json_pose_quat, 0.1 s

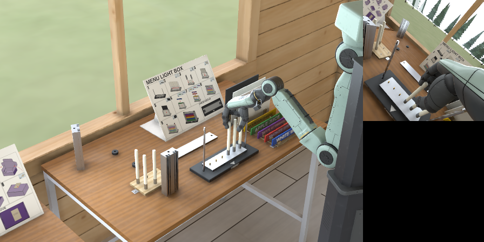R 436 293 184, 5 9 -99, 69 71 10, 29, tips 20 32 148, 32 82 151, 8 79 150, -13 48 80. Base. Camera -1341 904 1344, 84 -18 -52, -21 -98 -1
{"arm": {"position": [0.436, 0.293, 0.184], "rotation": [0.006, 0.376, 0.925, 0.050], "gripper": 0.029, "thumb": [0.020, 0.032, 0.148], "index": [0.032, 0.082, 0.151], "middle": [0.008, 0.079, 0.150], "ring": [-0.013, 0.048, 0.080]}, "base": [0.000, 0.000, 0.000]}

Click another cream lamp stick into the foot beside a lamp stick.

{"arm": {"position": [0.436, 0.293, 0.183], "rotation": [0.004, 0.375, 0.926, 0.049], "gripper": 0.036, "index": [0.032, 0.091, 0.152], "middle": [0.010, 0.084, 0.151]}}
